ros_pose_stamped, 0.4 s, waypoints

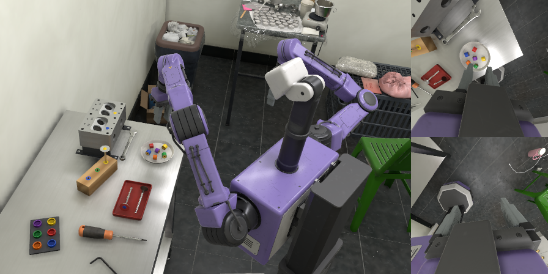R 332 -423 135, 0 0 -100, 0 -100 0, 94. L 540 9 141, 5 10 -99, -24 -96 -11, 30. Camera -304 906 1140, 44 -61 -66, -76 -65 10
right_pose: {position: {x: 0.3318, y: -0.4228, z: 0.1347}, orientation: {x: 1.000, y: 0.000, z: 0.000, w: 0.000}}
right_gripper: {position: 0.0940}
left_pose: {position: {x: 0.5404, y: 0.0094, z: 0.1413}, orientation: {x: -0.991, y: 0.124, z: -0.018, w: 0.054}}
left_gripper: {position: 0.0298}

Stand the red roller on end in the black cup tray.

right_pose: {position: {x: 0.3316, y: -0.4230, z: 0.1347}, orientation: {x: 1.000, y: 0.000, z: 0.000, w: 0.000}}
left_pose: {position: {x: 0.5426, y: 0.0080, z: 0.1286}, orientation: {x: -0.925, y: 0.345, z: -0.018, w: 0.161}}
